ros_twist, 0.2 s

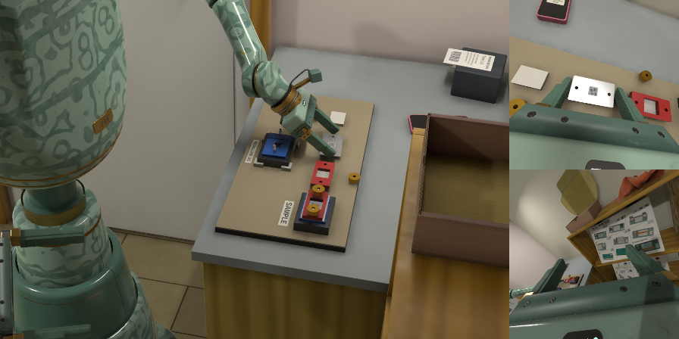R 407 -446 384, 80 60 -10, 52 -76 -37, 110. L 443 409 37, 72 18 -66, 25 -97 0, 79. Base. Camera 860 -967 1071, -31 72 -62, 92 40 1

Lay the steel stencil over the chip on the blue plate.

right_twist: {linear: {x: 0.000, y: 0.000, z: 0.000}, angular: {x: 0.00, y: 0.00, z: 0.00}}
right_gripper: {position: 0.110}
left_twist: {linear: {x: 0.000, y: 0.000, z: 0.042}, angular: {x: 0.00, y: 0.00, z: 0.00}}
left_gripper: {position: 0.075}
cmd_vel: {linear: {x: 0.000, y: 0.000}, angular: {z: 0.00}}
